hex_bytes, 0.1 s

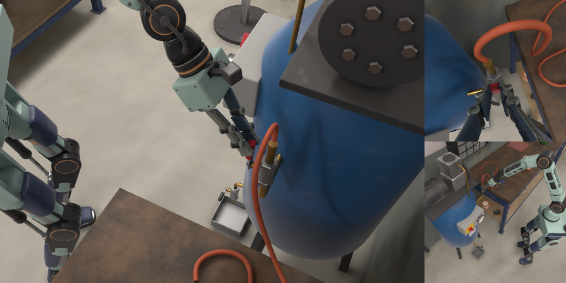R 75 601 458, 52 82 -24, -43 1 -90, 18. Camera 1628, 1 80 61, 100 -2 0

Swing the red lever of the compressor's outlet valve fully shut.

7F4825807849834885FFF
